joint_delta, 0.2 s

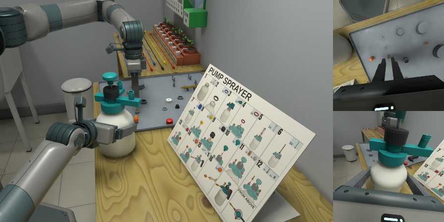R joints 56 23 -77 118 -118 38 -1, 456 189 93, 2 91 -42, 100 -2 0, 117. L joints 87 78 -92 128 87 -86 -106, 434 413 75, 0 0 -100, -40 92 0, 20. Torso joints 630. Base. Camera 836 -485 593, -25 82 -51, 96 29 0

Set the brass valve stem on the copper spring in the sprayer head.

R500500500499502499499490 L486498493498485515501501 B500500500
